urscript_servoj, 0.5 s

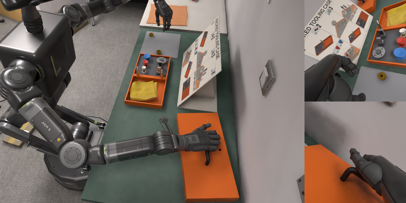R joints 65 30 -49 62 63 -27 -3, 757 -197 44, 45 26 -86, 82 27 51, 0, tips 64 95 79, 23 73 101, 5 76 107, -13 70 102, -31 62 88. L joints 51 71 -17 86 97 -88 -37, 477 456 152, 0 0 -100, -71 70 0, 46, tips 15 -16 124, 23 -77 125, 6 -77 125, -10 -40 66, -21 -39 60. Torso joints 212. Base. Camera 620 -692 862, -11 63 -77, 99 17 0
servoj([1.1287, 0.5309, -0.8550, 1.0762, 1.0998, -0.4777, -0.0567]) # right
rq_move(255) # right
set_thumb([0.064, 0.095, 0.079]) # right
set_index([0.023, 0.073, 0.101]) # right
set_middle([0.005, 0.076, 0.107]) # right
set_ring([-0.013, 0.070, 0.102]) # right
set_little([-0.031, 0.062, 0.088]) # right
servoj([0.8905, 1.2385, -0.2981, 1.5093, 1.6868, -1.5278, -0.6474]) # left
rq_move(134) # left
set_thumb([0.015, -0.016, 0.124]) # left
set_index([0.023, -0.077, 0.125]) # left
set_middle([0.006, -0.077, 0.125]) # left
set_ring([-0.010, -0.040, 0.066]) # left
set_little([-0.021, -0.039, 0.060]) # left
set_torso([0.212])
set_base([0.000, 0.000, 0.0000])

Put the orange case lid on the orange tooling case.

servoj([1.1136, 0.5224, -0.8575, 1.0559, 1.1163, -0.4530, -0.0851]) # right
set_thumb([0.061, 0.097, 0.079]) # right
set_index([0.022, 0.064, 0.094]) # right
set_middle([0.005, 0.065, 0.099]) # right
set_ring([-0.012, 0.061, 0.094]) # right
set_little([-0.030, 0.056, 0.082]) # right
set_little([-0.021, -0.039, 0.059]) # left
